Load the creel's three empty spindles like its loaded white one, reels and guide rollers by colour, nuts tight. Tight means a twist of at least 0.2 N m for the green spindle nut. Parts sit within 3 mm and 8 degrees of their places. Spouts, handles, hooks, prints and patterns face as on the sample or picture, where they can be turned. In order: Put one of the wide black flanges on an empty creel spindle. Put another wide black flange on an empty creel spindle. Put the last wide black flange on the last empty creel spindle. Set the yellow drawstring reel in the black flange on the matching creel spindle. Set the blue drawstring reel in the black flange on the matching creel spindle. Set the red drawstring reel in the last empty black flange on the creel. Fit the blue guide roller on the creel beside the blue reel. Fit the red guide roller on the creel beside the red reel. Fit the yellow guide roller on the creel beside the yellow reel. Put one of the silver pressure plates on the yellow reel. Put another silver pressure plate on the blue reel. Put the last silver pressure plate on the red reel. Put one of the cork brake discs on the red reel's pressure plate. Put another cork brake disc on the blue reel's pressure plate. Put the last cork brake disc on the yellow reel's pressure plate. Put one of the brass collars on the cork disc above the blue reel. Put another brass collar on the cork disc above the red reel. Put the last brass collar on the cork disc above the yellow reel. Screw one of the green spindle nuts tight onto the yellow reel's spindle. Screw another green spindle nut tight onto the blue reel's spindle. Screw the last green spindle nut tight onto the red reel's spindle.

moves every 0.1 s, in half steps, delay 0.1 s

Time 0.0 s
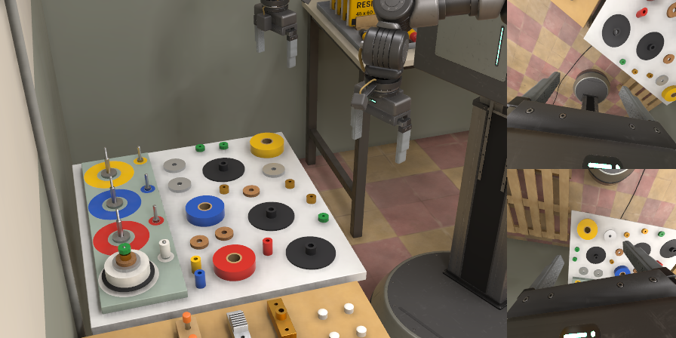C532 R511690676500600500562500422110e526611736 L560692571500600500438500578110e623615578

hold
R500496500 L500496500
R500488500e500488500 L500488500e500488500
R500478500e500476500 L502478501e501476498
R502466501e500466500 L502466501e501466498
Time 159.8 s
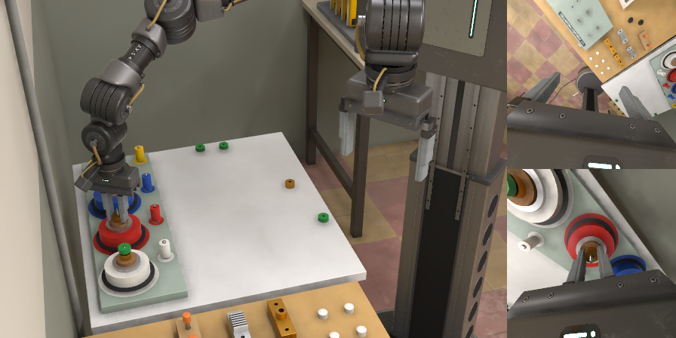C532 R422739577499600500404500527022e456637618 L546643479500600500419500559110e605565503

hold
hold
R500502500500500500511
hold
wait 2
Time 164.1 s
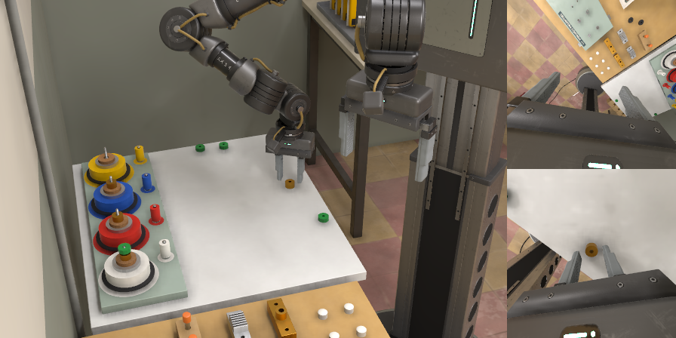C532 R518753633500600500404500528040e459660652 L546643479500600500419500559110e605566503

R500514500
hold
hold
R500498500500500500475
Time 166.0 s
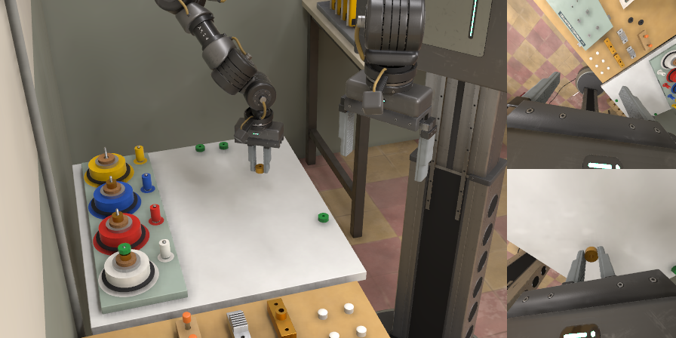C532 R494744635500600500404500528023e456638674 L546643480500600500419500559110e605566503

R398478506
R398478506
R397480508
R394480509
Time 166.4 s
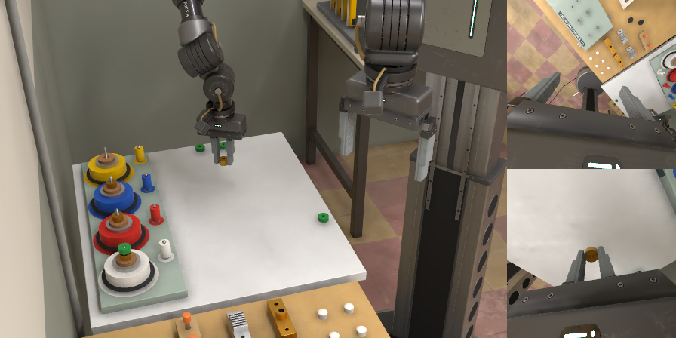C532 R472740637500600500404500527023e458630684 L546643479500600500419500559110e605566503

R397480508
R397478508e499482502
R396478505
R396480505
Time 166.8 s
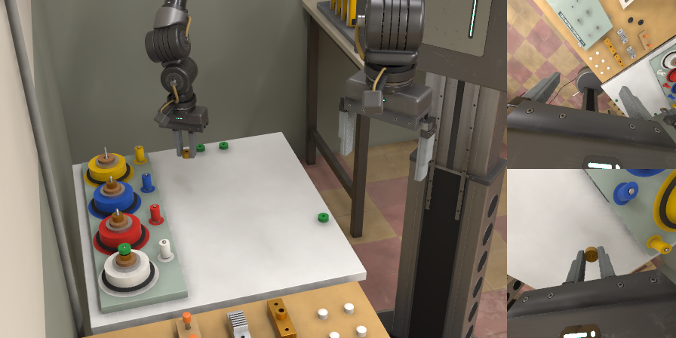C532 R449735639500600500404500527023e458626685 L546643480500600500419500559110e605565503

R397480508
R397478508
R397480508
R398482506
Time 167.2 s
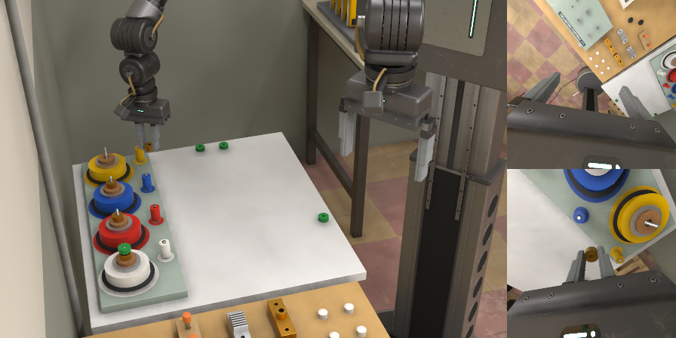C532 R430732641500600500404500527023e457626682 L546643479500600500419500559110e605565503

R405486506
R414492506
R439500505
R465506502
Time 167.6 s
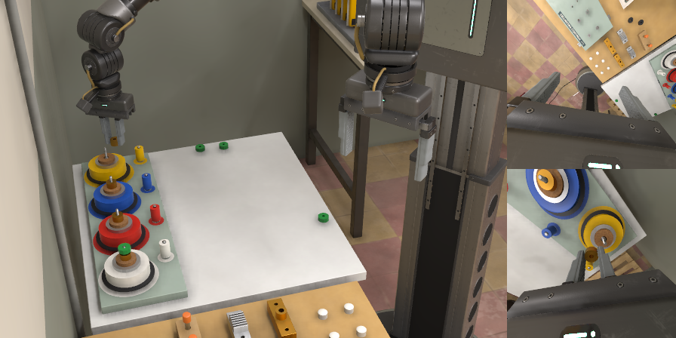C532 R407729642500600500404500527023e453628668 L546643479500600500419500559110e605565503

R486504502
hold
R499500502
hold
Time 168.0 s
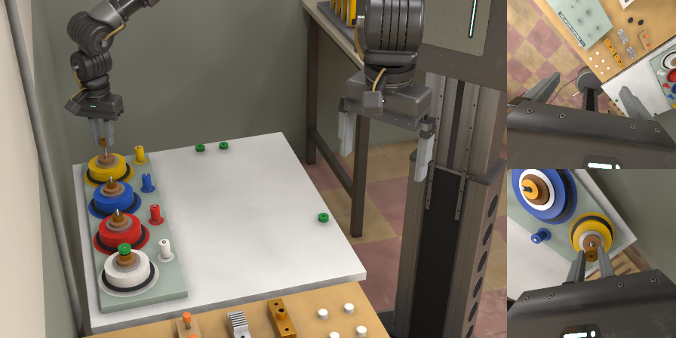C532 R404729642500600500404500527023e452629666 L546643480500600500419500559110e605565503

hold
hold
R502502501
R502510501
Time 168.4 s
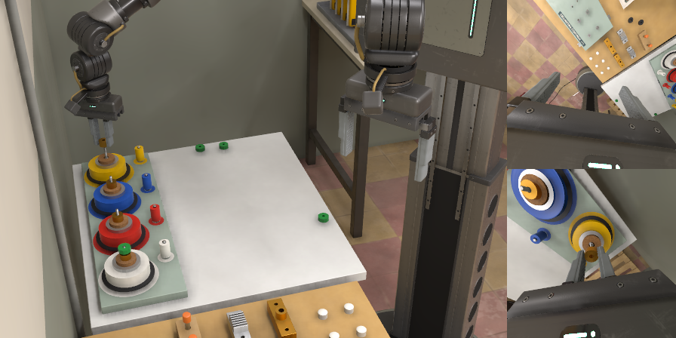C532 R404730642500600500404500527023e452629666 L546643479500600500419500559110e605565503

R502526501
R500538500
R501538498
R501530498
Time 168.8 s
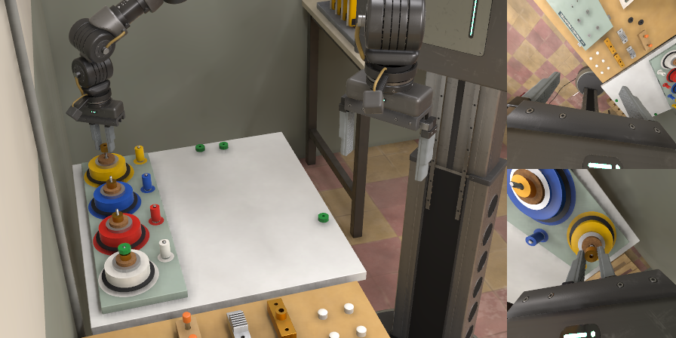C532 R404735643500600500404500527023e452632664 L546643480500600500419500559110e605565503

R500516500
hold
hold
hold
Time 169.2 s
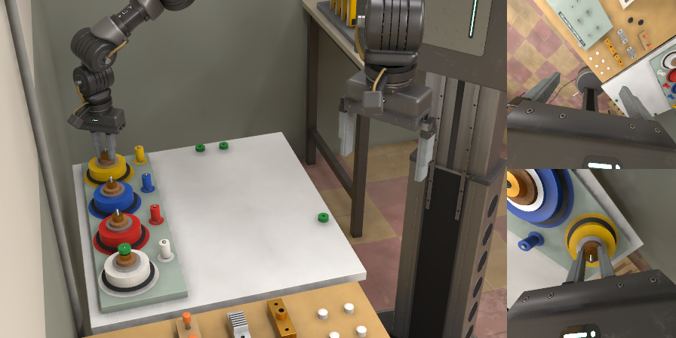C532 R404739642500600500404500527023e452635662 L546643479500600500419500559110e605565503

hold
hold
R500500500500500500510
hold
hold
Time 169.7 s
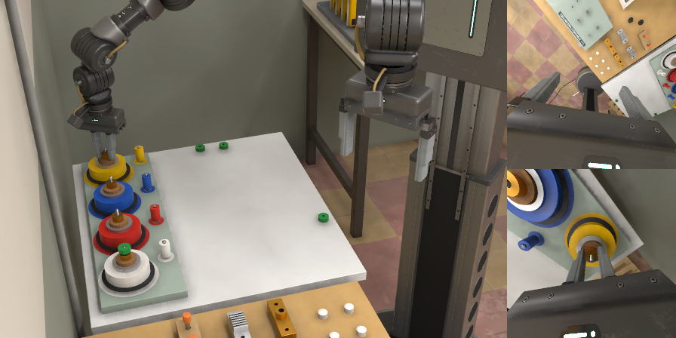C532 R404739642500600500404500527023e452635662 L546643479500600500419500559110e605565503

hold
hold
hold
R500480500500498500507
R502454501500496500500
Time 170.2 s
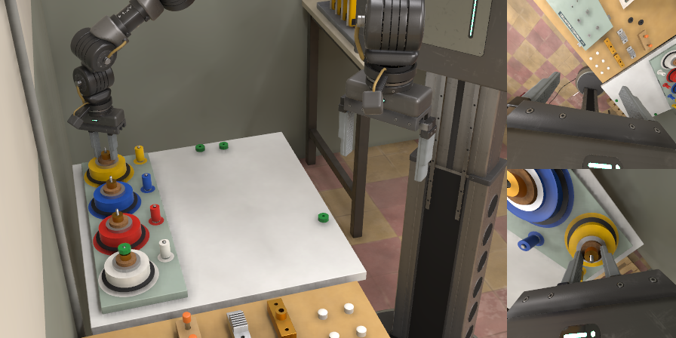C532 R404739642500600500404500527033e452635662 L546643479500600500419500559110e605565503

R504426502500492500500e496446529
R511412505500490500500e504442545
R541438525498488499500
R571480545501488498500
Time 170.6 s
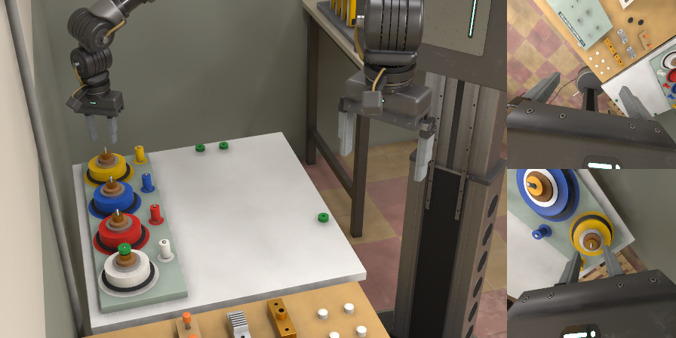C532 R405723643499600500402499521040e454624674 L546643479500600500419500559110e605566503

R585514557501488498500
R585536557500488500500
R585546554500488500500
R585546553498486499500
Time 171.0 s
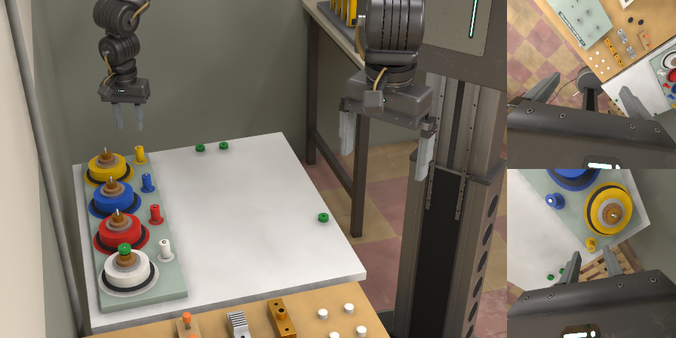C532 R424727655499600500401499512040e461623692 L546643480500600500419500559110e605566503

R585546553499486497500
R585546554501488498500
R585548554500488500500
R583548553498488499500
